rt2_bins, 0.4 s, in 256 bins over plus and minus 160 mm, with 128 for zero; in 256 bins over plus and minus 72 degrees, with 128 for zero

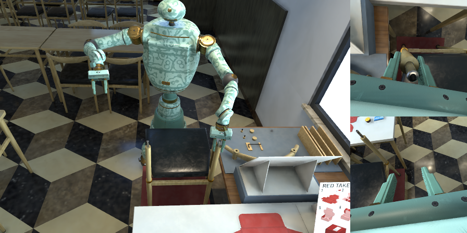R 536 -288 1164, 68 31 -66, 41 -91 0, 51. L 635 419 992, 34 3 -94, 9 -100 0, 32. Base. Camera 1576 346 1976, -75 -14 -65, -22 97 5

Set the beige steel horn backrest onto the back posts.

0 128 129 129 128 128 128 136 128 128 132 128 128 128 150 128 128 128
